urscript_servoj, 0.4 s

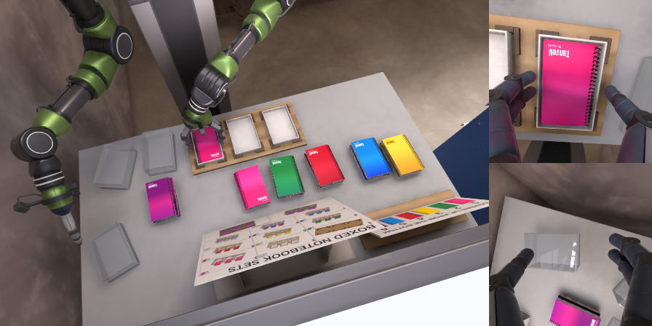R joints 32 -12 112 34 -55 111, 468 -421 160, 31 -29 -91, -91 -37 -19, 102, tips 0 -60 146, 12 59 147, -12 59 146. L joints -52 -24 107 21 -44 127, 270 -26 48, 25 -1 -97, -1 -100 1, 92, tips 0 55 145, 12 -53 147, -12 -54 147. Torso joints 760. Base. Camera 755 26 881, -40 6 -91, 27 96 -6
servoj([0.5656, -0.2130, 1.9599, 0.5851, -0.9644, 1.9355]) # right
rq_move(49) # right
set_thumb([0.000, -0.060, 0.146]) # right
set_index([0.012, 0.059, 0.147]) # right
set_middle([-0.012, 0.059, 0.146]) # right
servoj([-0.9139, -0.4127, 1.8599, 0.3635, -0.7711, 2.2140]) # left
rq_move(70) # left
set_thumb([0.000, 0.055, 0.145]) # left
set_index([0.012, -0.053, 0.147]) # left
set_middle([-0.012, -0.054, 0.147]) # left
set_torso([0.760])
set_base([0.000, 0.000, 0.0000])

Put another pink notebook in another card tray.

rq_move(48) # right
set_thumb([0.000, -0.060, 0.145]) # right
set_middle([-0.012, 0.060, 0.146]) # right
servoj([-0.8390, -0.4000, 2.0044, 0.3715, -0.9716, 2.2274]) # left
rq_move(58) # left
set_thumb([0.000, 0.058, 0.145]) # left
set_index([0.012, -0.057, 0.147]) # left
set_middle([-0.012, -0.057, 0.147]) # left
set_base([0.000, 0.000, -0.0002])
